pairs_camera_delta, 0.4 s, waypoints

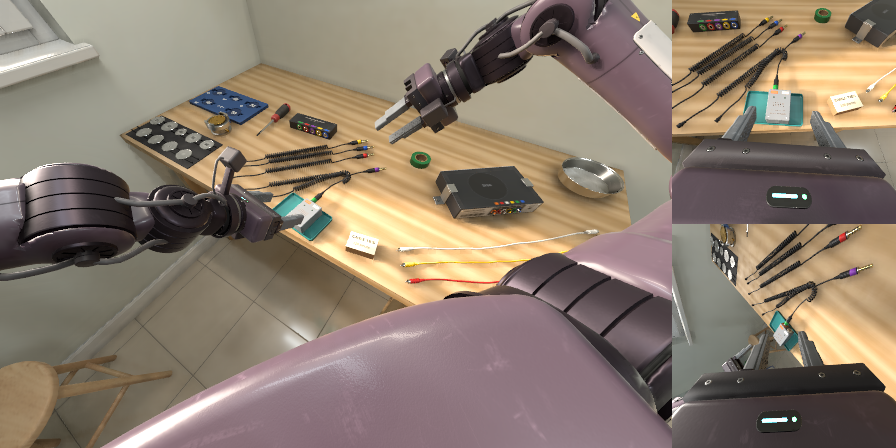R 111 -199 479, -69 31 65, 72 34 60, 41. L -112 -33 463, 43 -13 89, 79 54 -30, 78. Camera 490, 0 -57 -82

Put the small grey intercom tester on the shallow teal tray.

R: position x=-1 y=+0 z=+1 rotation rx=-0.6 ry=-0.3 rz=-0.4 | L: position x=+0 y=-2 z=-29 rotation rx=+3.7 ry=+0.7 rz=-0.5
